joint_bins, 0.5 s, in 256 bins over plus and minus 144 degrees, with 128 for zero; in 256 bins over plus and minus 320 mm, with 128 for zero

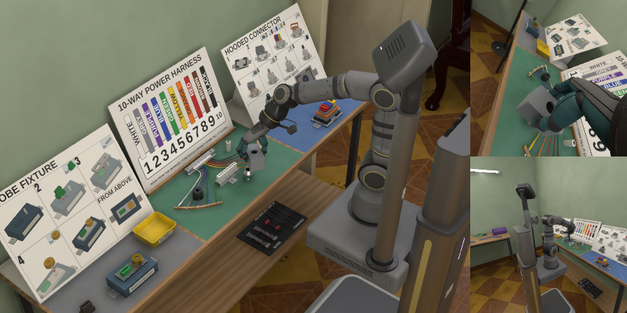R joints -17 -6 -8 124 40 42 -72, 403 140 101, 0 1 -100, 56 83 1, 38, tips 14 10 105, 18 60 106, 3 61 105. Torso joints 416. Base. Camera -544 1335 1372, 50 -58 -64, -77 -63 -2

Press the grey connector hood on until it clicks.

137 124 119 130 125 130 128 73 128 128 128 128 128 128 128 128 128 128 128 128 128
